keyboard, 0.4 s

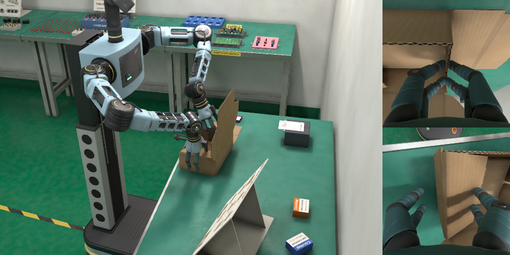R 1 1124 1559, 9 96 25, 37 -27 89, 88, tips 19 -48 131, 19 57 129, -19 57 129, -19 -49 131. L 88 1124 1779, 43 89 -17, 37 0 93, 0, tips 18 7 131, 19 -7 130, -19 -5 130, -19 3 127. Base. Camera 1193, -1 53 85, 100 2 0

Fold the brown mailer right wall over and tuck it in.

R> a3 f20 s8 k11 j4 x12 thumb 0 5 -7 index 0 1 1 middle 0 2 0 ring 0 4 -4 L> middle 0 1 -1 ring 0 -1 0
